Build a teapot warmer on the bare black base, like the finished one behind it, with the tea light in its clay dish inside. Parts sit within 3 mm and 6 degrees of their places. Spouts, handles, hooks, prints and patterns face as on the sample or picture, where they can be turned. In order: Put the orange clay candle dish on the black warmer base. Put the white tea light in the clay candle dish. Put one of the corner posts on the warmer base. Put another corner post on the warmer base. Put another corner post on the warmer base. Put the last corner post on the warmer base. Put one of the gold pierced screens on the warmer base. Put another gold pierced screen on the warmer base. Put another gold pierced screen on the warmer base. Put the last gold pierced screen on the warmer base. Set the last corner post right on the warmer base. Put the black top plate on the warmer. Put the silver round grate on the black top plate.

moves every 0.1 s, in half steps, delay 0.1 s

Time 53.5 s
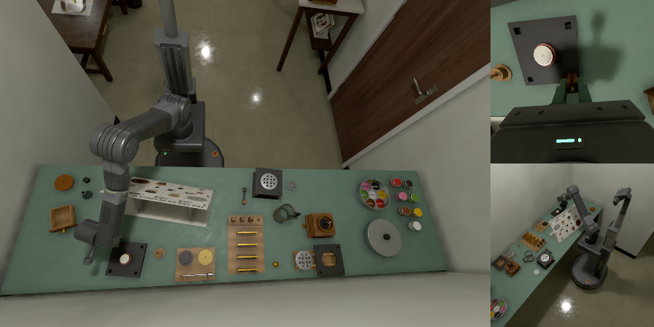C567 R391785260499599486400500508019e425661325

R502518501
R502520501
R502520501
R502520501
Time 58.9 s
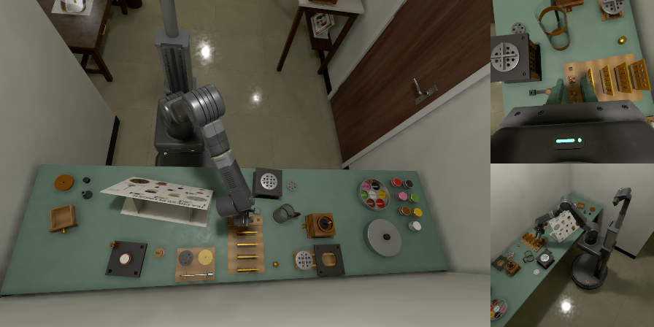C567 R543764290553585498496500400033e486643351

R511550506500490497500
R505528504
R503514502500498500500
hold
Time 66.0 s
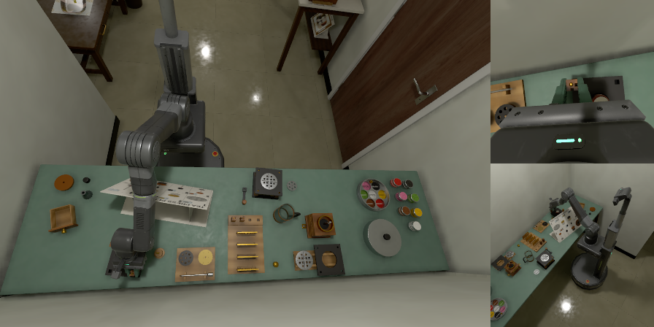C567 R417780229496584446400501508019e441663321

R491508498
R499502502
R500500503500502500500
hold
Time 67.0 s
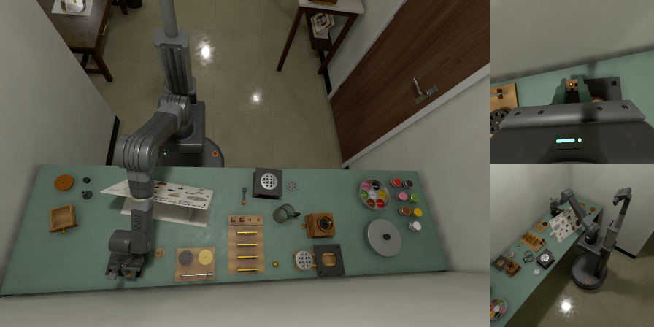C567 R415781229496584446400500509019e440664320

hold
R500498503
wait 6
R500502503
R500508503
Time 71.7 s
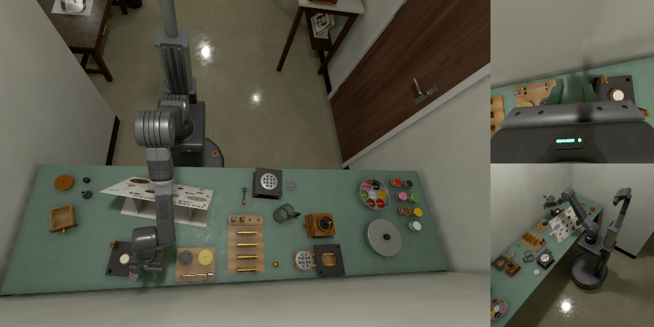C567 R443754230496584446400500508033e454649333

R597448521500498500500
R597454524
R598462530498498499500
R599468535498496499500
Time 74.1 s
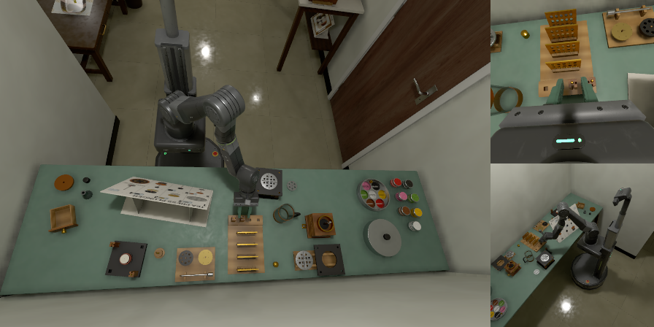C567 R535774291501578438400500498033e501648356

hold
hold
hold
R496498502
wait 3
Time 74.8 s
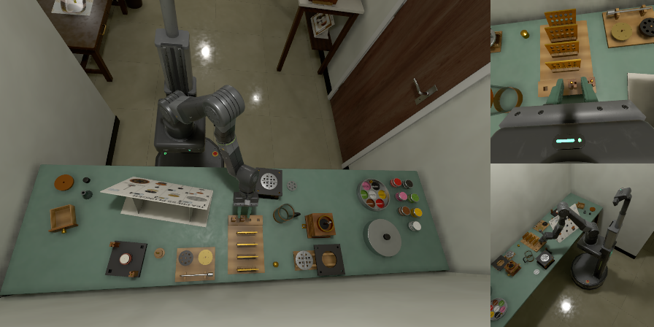C567 R534774291501578438400500498033e501648356

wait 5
R498508499
R500520497
R499534494
R499540492
R499538492
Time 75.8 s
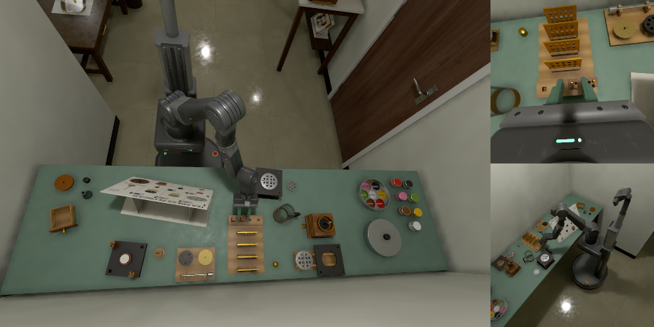C567 R535780290501578438400500498033e504653351

R499530494
R497518498
R497510500
hold
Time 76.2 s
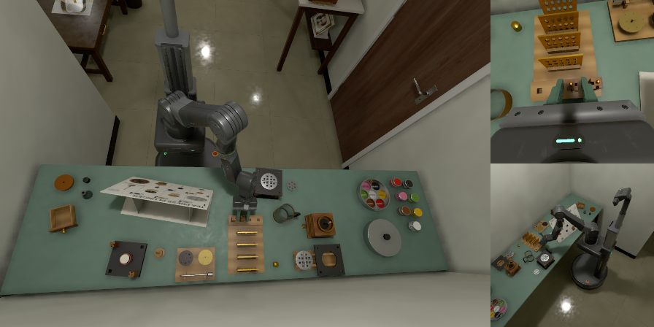C567 R535786288501578438400500498033e505657348

hold
hold
R497498500500498500466
hold
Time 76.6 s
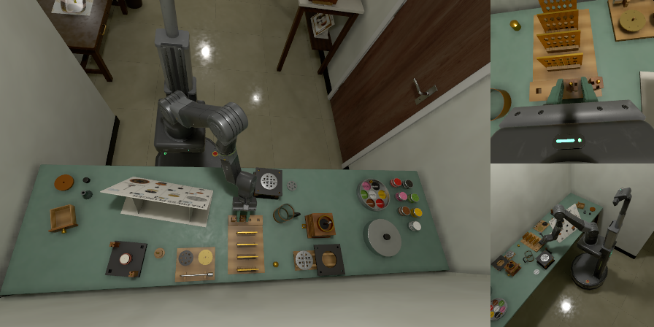C567 R535786288502578438400500498033e505657347

hold
hold
hold
hold
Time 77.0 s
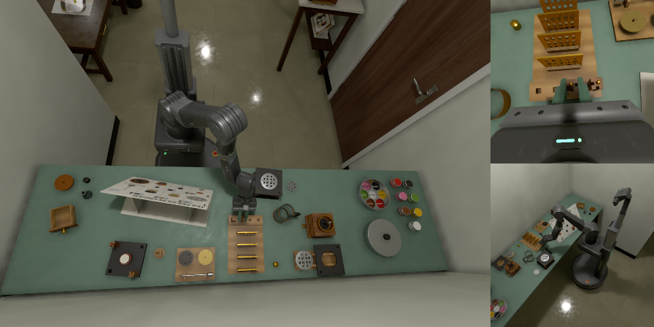C567 R535786288502578438400500497019e505657347

R499496502
R499492502
R499484502
R499474502
R498460503
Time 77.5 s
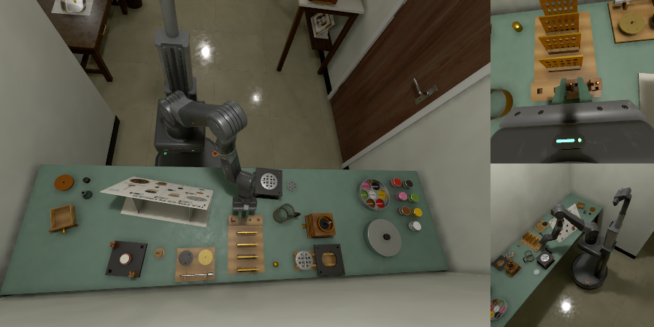C567 R535784288502578438400500497019e504656348

R497444500
R494426498
R489412494
R481404488502502501500
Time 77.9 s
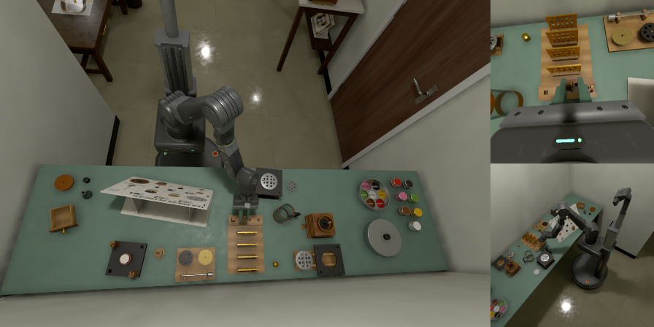C567 R534770288502579438400500497019e500648355

R472400481
R459406471502498501500
R446418461503494500500
R435432453503488500500
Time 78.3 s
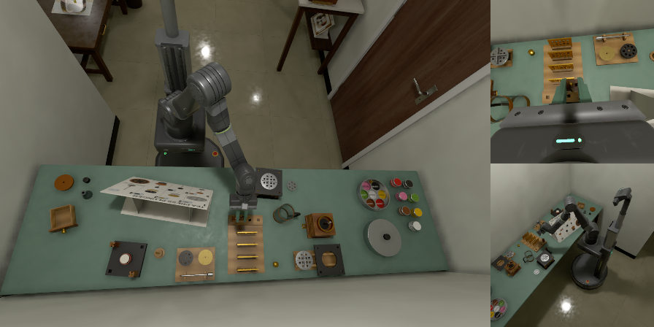C567 R527749282503580440400500496019e490637365

R425446450503482502500
R422462450503478502500
R424476457502476501500
R426484461502476501500
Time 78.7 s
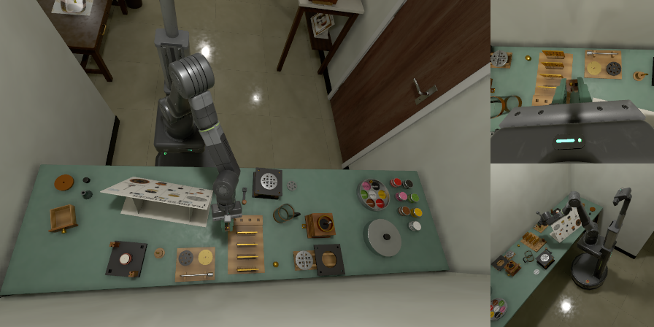C567 R509739270512581443402500479019e475631367

R426490466502474501500
R428494470502472501500
R425498473502472501500
R422502473502470501500
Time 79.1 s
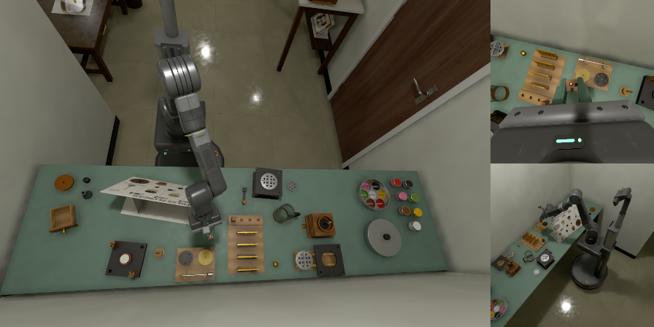C567 R495737263522582447407500462019e469630365

R420506476500466503500
R417510480499464502500
R413514481498462499500
R411516485498462499500
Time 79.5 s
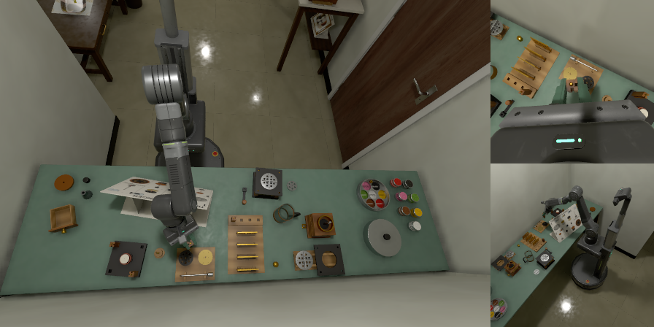C567 R477740257534582454420500440019e459632358

R411520487498462499500
R412526493498462499500
R412530496498462499500
R412534500497462498500
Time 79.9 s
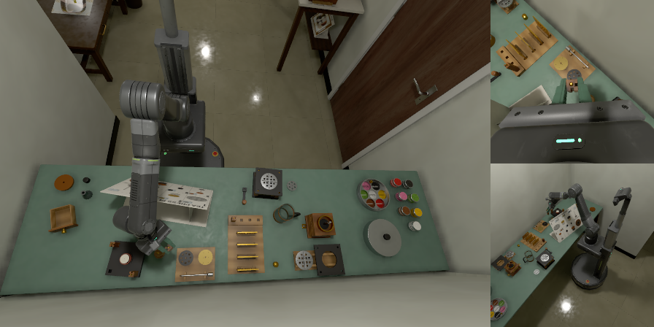C567 R457745254547581466441501420019e447637347

R411540505497464498500
R411548507498464499500
R413554509498466499500
R420564512500468497500
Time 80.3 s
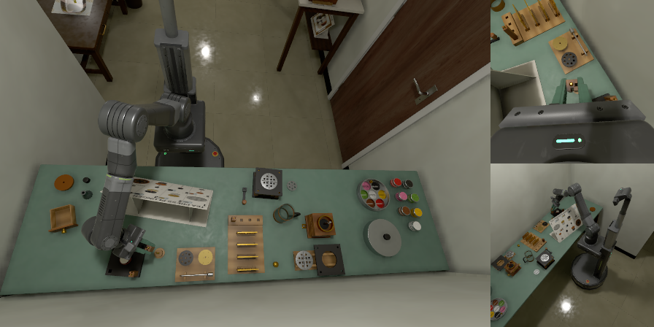C567 R437755255557580479466500406019e434647336

R429572514500472497500
R446578511498476499500
R464576510498480499500
R481564508500488500500
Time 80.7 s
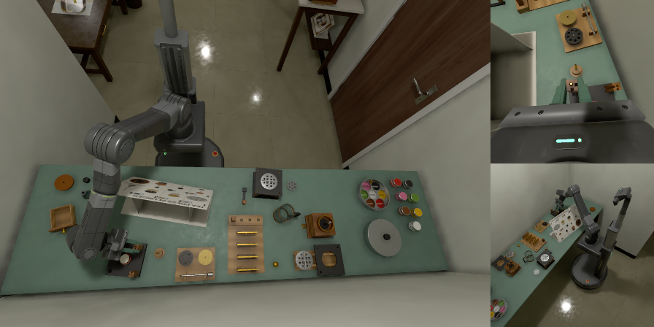C567 R422771257562578491486500401019e422662325

R494546505499492502500
R500526503499496502500
R502510501
R500502503
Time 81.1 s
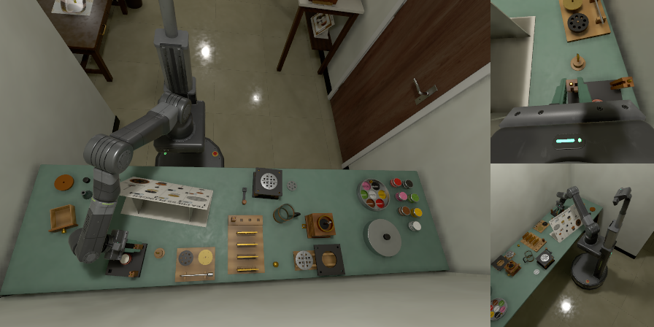C567 R420781258562578495491500400019e418670321

hold
R502498501
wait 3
R503498502
R506498502
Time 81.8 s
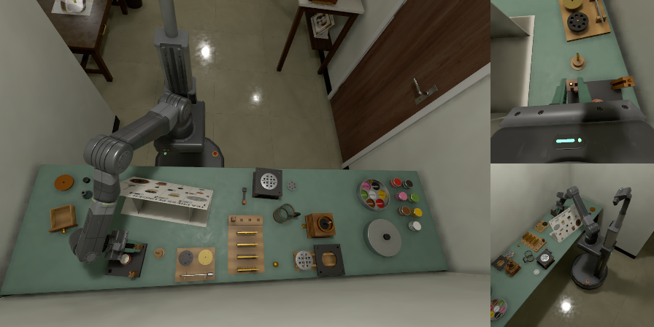C567 R420781258562578494491500400019e418670320

R503498502500498500500
hold
R502498501
hold
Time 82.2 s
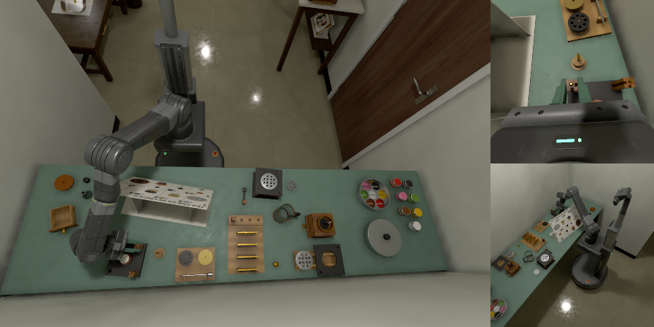C567 R420781258562578495492500400019e418671320

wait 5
R500502503
R500508503
R500512503
R502512501
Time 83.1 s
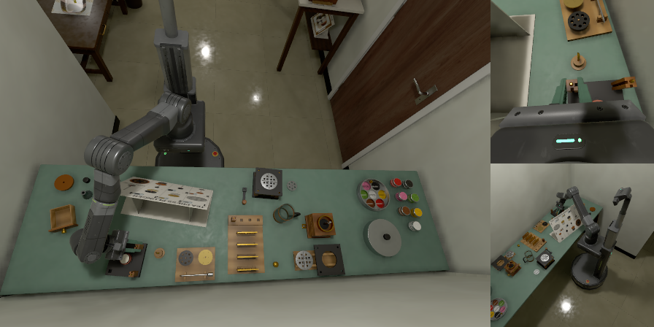C567 R420782258562578495492500400019e418671320

R503512502
R503512502
R503514502
R503518502
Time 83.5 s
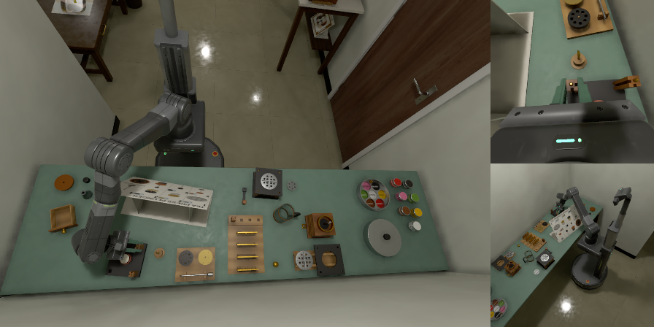C567 R420785258562578495492500400019e418673319

R504518501
R506518502
hold
hold
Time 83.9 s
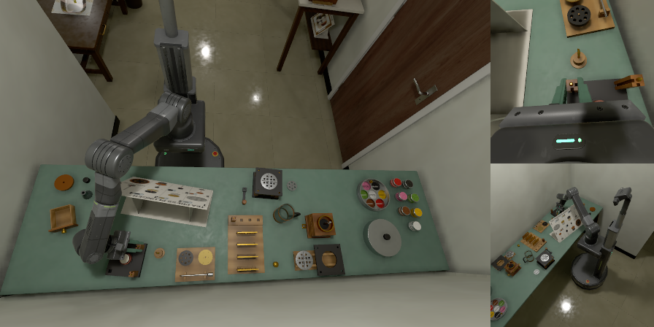C567 R420786258562578495492500400019e418674318

R503504502500502500500
R502500501500502500514
R502498501
hold
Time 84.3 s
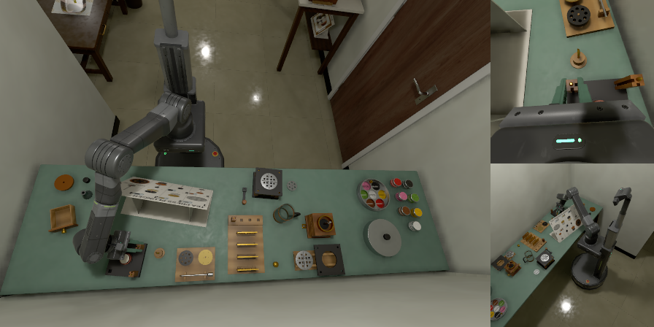C567 R421786258562578495492500400019e418674318

hold
hold
hold
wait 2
R502494501
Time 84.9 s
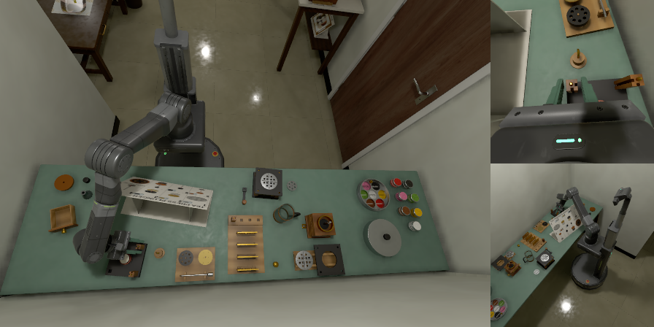C567 R421786258562578494491500400033e418674318

R502486501
R502474501
R500466503
R503458502
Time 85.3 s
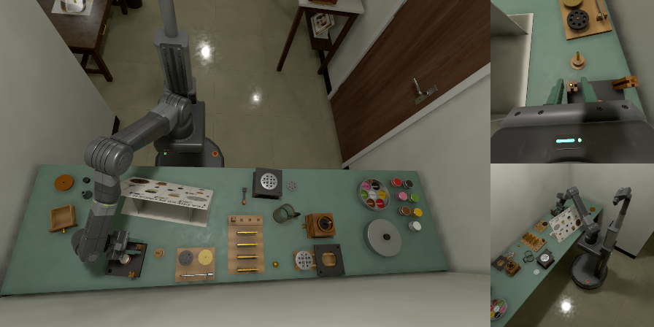C567 R420781258562578494491500400033e418671320

R507452500
R524452495500506500500
R543452490500510500500
R563446487500516503500
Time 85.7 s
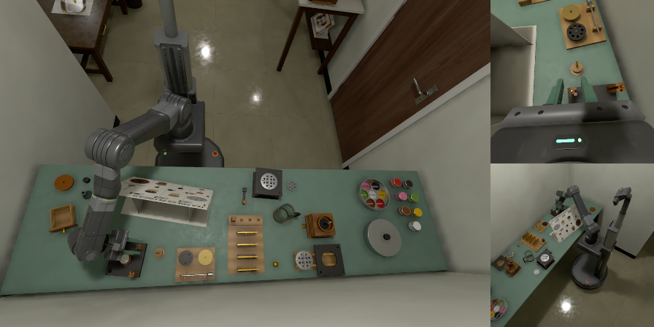C567 R425771256562578492487500401033e422663324

R572438485500522503500
R579436485500526503500
R583438488500530503500
R587440491500532503500
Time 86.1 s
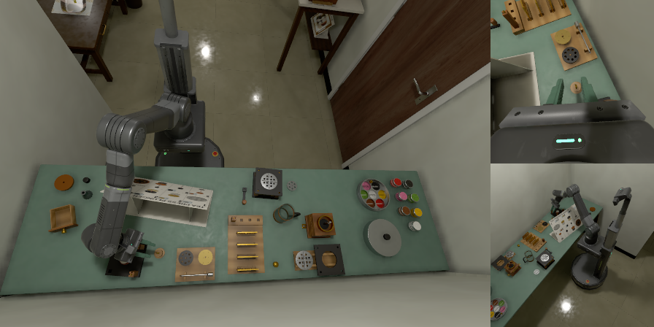C567 R440759253558580482471500404033e431654330

R586442496502534501500
R586448500503536502500
R584452506502536504500
R583458513500536503500
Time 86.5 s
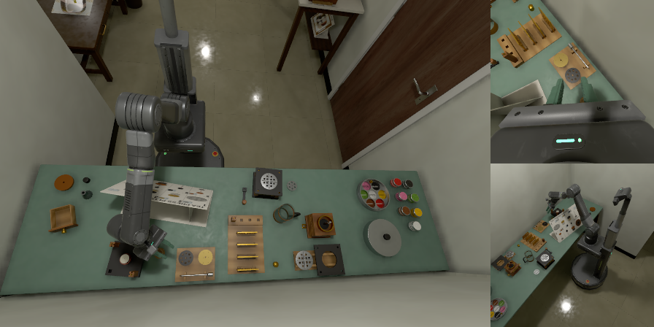C567 R459747252549581469446500416033e444642341

R581462519502538501500
R580468524503538502500
R579472528503536502500
R578476532502536501500
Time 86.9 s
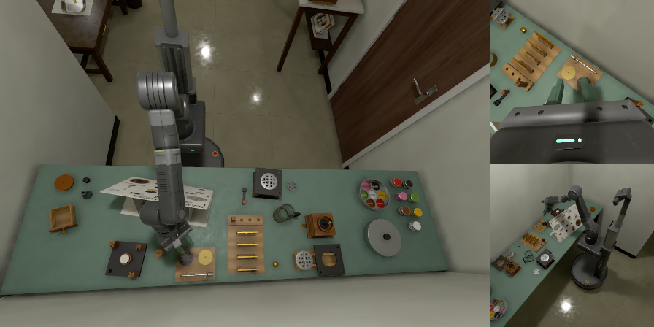C567 R477740256537583458424500434033e456634354

R576480538502536501500
R576486546503536500500
R572490550503536500500
R569496555500534500500
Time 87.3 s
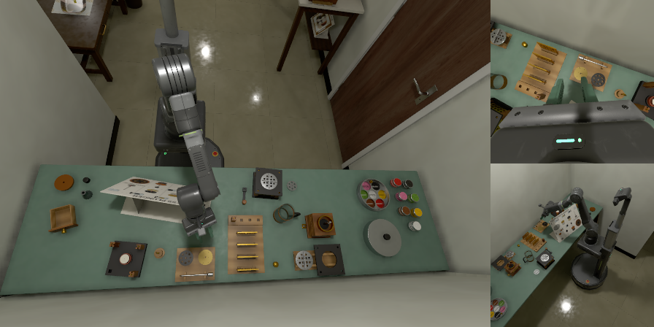C567 R495736265523584451410500457033e466630365

R568500560500532500500
R566510566501532498500
R564522571501532498500
R560540569500528500500
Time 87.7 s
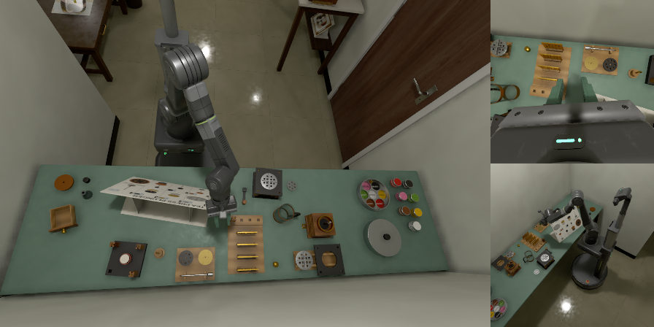C567 R510737279510584447402500481033e473628372

R554558561498524499500
R542574547500518497500
R531588532501510498500
R521594516501504498500
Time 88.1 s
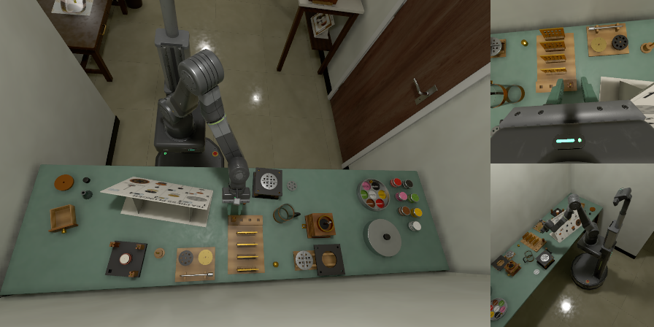C567 R522752291501584446400499496033e484632371

R510592503
R504576495
R500554493498500499500
R498532493
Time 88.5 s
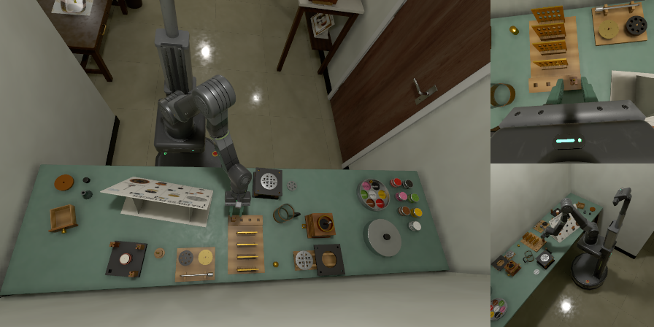C567 R524772292501584445400499498033e494643357

R497516498
R497506500
hold
hold
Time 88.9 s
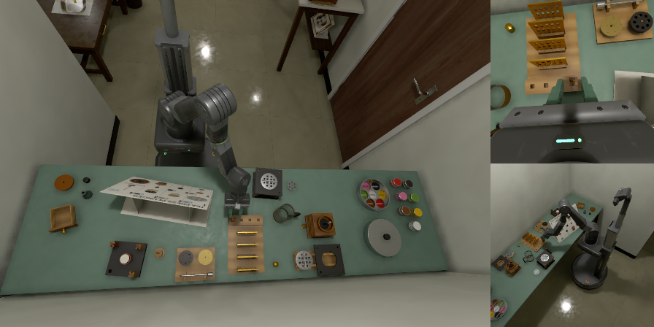C567 R524774291501584445400500498033e495645354

hold
hold
hold
R494496501
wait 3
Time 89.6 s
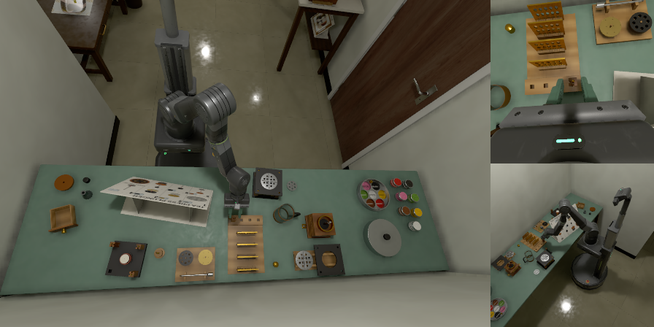C567 R524774291501584445400500498033e494645354

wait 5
R497508500
R498520499
R499534494
R499542492
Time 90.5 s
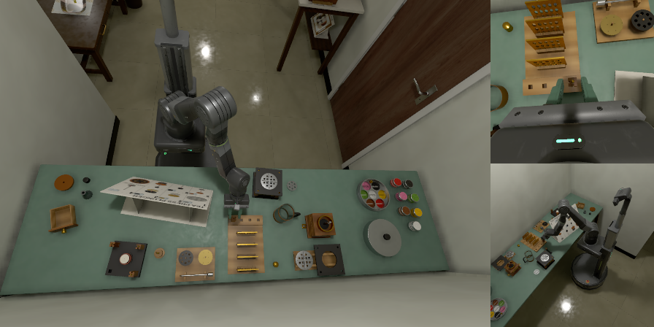C567 R524779290501584445400500498033e496648351

R497538490
R498528493
R498518499
R498510499
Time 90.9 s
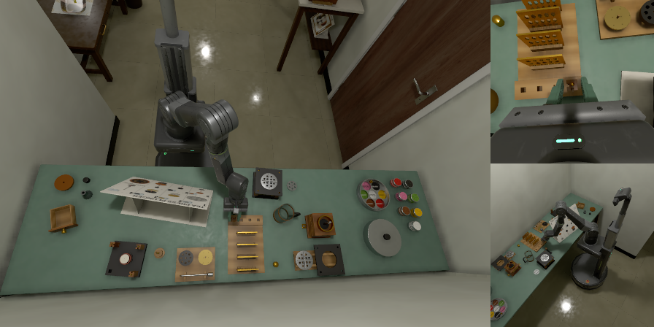C567 R524786288501584445400500497033e497653345

R497504500
hold
hold
hold
R499498502500500500466
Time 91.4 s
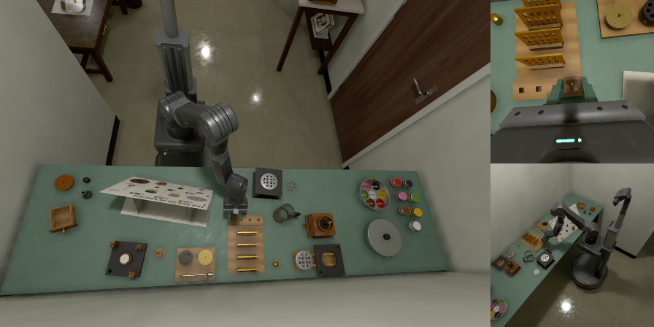C567 R524786288501584445400500498033e497654344

hold
hold
hold
hold
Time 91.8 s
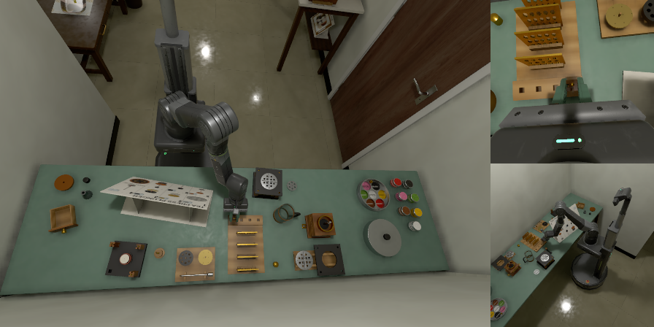C567 R524786288501584445400500498019e497654344

hold
R499496502
R499492502
R498484503
R496474502
R497458500
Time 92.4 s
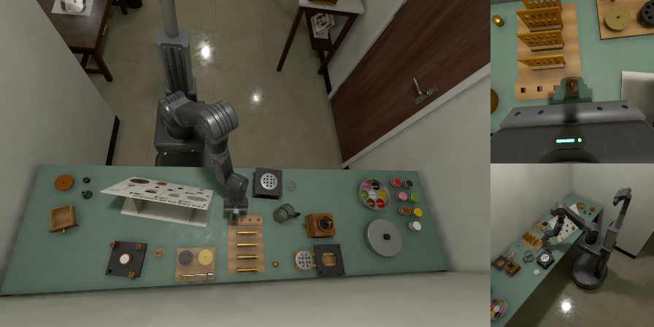C567 R524783288501584445400500498019e497652347

R499442502
R496426499
R491412496
R486402489500502500500
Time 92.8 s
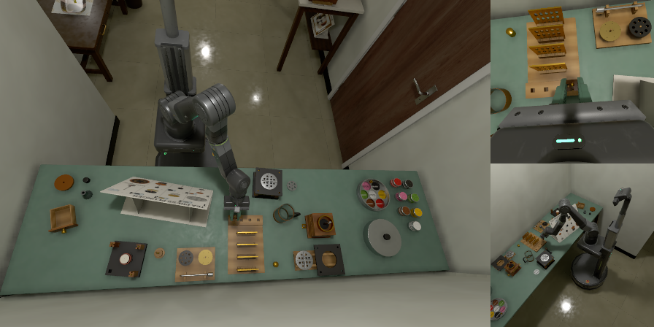C567 R523770288501584445400500497019e494645354

R479398484
R469402474
R456412462500502500500
R442428451
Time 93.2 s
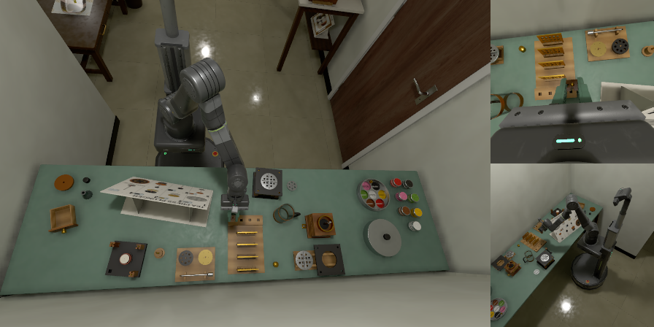C567 R517746281501584446400501498019e482633368

R429448441499502502500
R420468436499504502500
R416484436
R412494437
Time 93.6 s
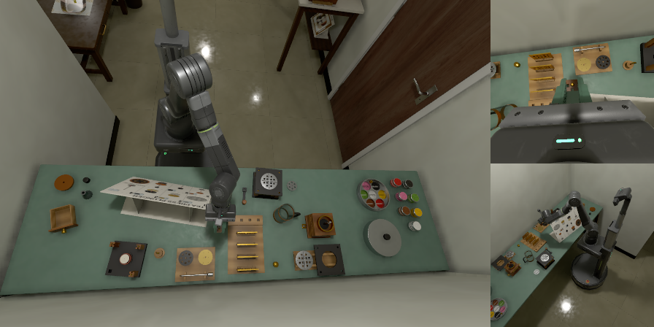C567 R503739269500584446400500500019e476631367

R408500442499502502500
R406502448
R404504451500504500500
R403508456
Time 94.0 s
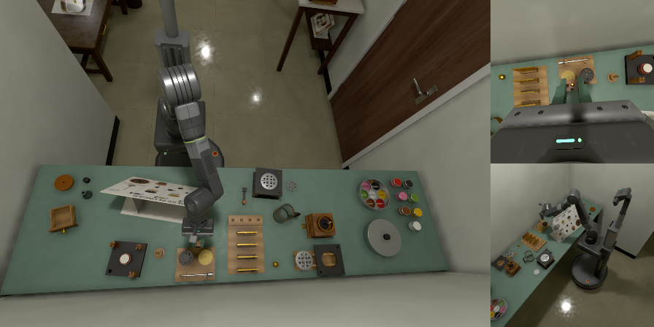C567 R482739256499584446400500501019e470633359

R402510457
R401512462497502500500
R401514465497504500500
R399518468
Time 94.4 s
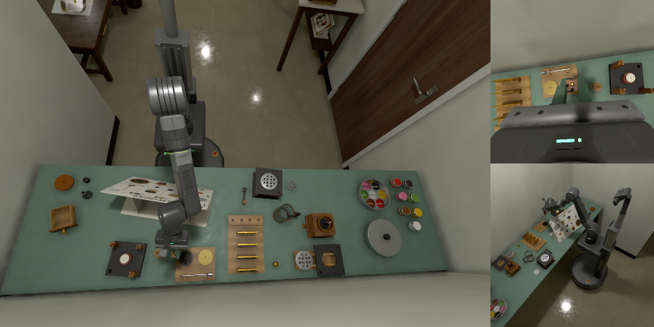C567 R460742246499584445400500503019e462636352

R399524471500502500500
R401526472500504500500
R403530476
R403536479
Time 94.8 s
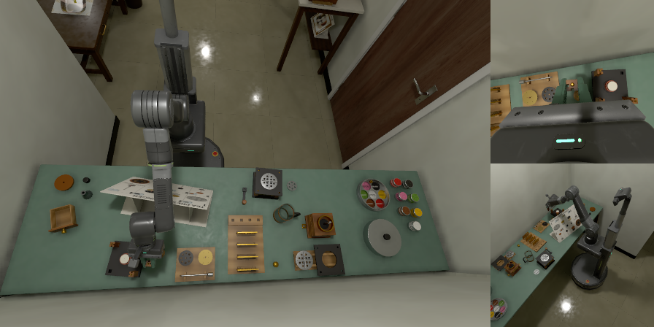C567 R438748239498584446400501505019e453640343

R403540481499502502500
R405546485
R407550487500504500500
R410554486
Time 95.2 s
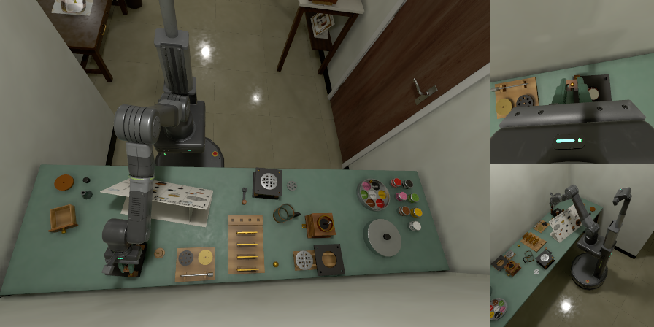C567 R417758235497584445400500506019e443648335

R413558489
R418558492
R425556493499502502500
R438552495
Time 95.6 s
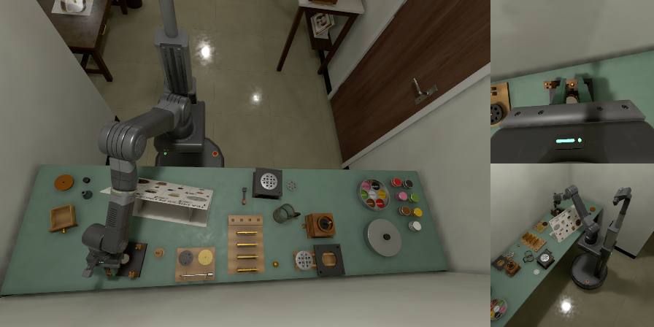C567 R397772232496584446400500508019e431658326

R454542498
R472528501
R489516501
R497506500
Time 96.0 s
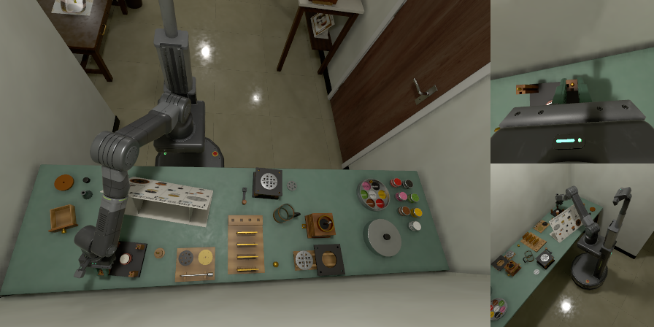C567 R388781231496584446400500508019e424666322

hold
hold
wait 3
R505498504
hold
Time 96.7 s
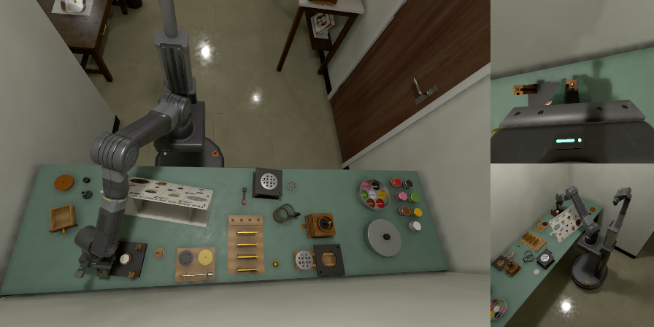C567 R388781231495584446400500508019e424667321

hold
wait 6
R502502501
R504506501
R504510501
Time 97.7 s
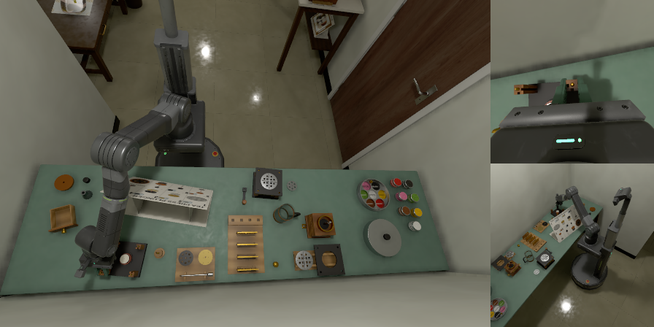C567 R388782231495584446400500508019e424667321

R502512501
R500512503
R500512503
R502518501
